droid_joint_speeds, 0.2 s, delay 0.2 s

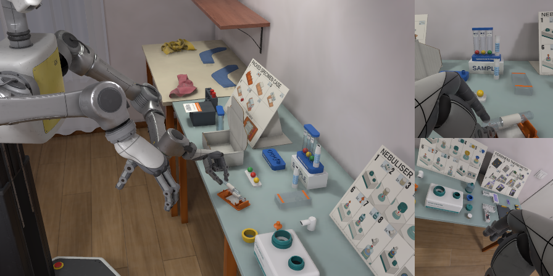R joints 63 111 -59 130 85 -66 58, 496 -480 383, -17 5 -98, 95 -26 -17, 104, tips 9 -10 133, 25 112 135, 6 113 135, -11 113 131. L joints 43 28 -76 96 -8 -78 137, 675 34 70, 45 -37 -82, -77 -63 -14, 2, tips 16 -37 134, 17 -62 135, 7 -49 68, -11 -46 60. Torso joints 792. Base. Camera 658 -1283 965, -3 88 -48, 100 3 0

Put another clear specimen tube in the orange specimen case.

[0.00, 0.00, 0.00, 0.00, 0.00, 0.00, 0.00, 0.00, 0.000, 0.000, 0.000, 0.000, 0.000, 0.000, 0.000, 0.000, 0.000, 0.000, 0.000, 0.000, -0.14, 0.01, -0.01, -0.15, -0.26, 0.30, 0.20, 1.00, 0.000, 0.000, 0.000, 0.000, 0.000, 0.000, 0.000, 0.000, 0.000, 0.000, 0.000, 0.000, 0.000, 0.000, 0.000, 0.00]
